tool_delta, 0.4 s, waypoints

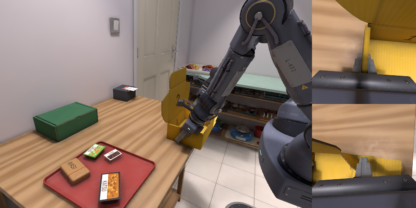R 220 390 910, -53 85 -10, 33 31 89, 0. L 119 425 652, -42 88 24, 49 0 87, 9. Base. Camera 1226, 2 38 92, 100 -4 0

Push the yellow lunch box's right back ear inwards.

R470438511493498500501 L499500506501503500491 B500500500
